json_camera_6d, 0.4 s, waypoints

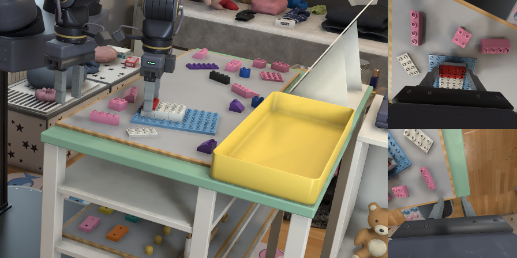R -267 -73 1375, -12 92 37, -48 27 -83, 42. L -99 -65 1492, -12 92 37, 11 -36 93, 70. Base. Camera 545, 12 -92 -37
{"right": {"position": [-0.267, -0.073, 1.375], "rotation": [0.868, 0.274, -0.415, -0.484, 0.270, -0.833], "gripper": 0.042}, "left": {"position": [-0.099, -0.065, 1.492], "rotation": [-0.987, -0.152, 0.061, 0.112, -0.358, 0.927], "gripper": 0.070}, "base": [0.000, 0.000, 0.000]}

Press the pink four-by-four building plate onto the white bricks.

{"right": {"position": [-0.267, -0.073, 1.375], "rotation": [0.868, 0.275, -0.414, -0.483, 0.269, -0.833], "gripper": 0.042}, "left": {"position": [-0.092, -0.083, 1.490], "rotation": [-0.988, -0.145, 0.044, 0.094, -0.363, 0.927], "gripper": 0.070}, "base": [0.000, 0.000, 0.000]}
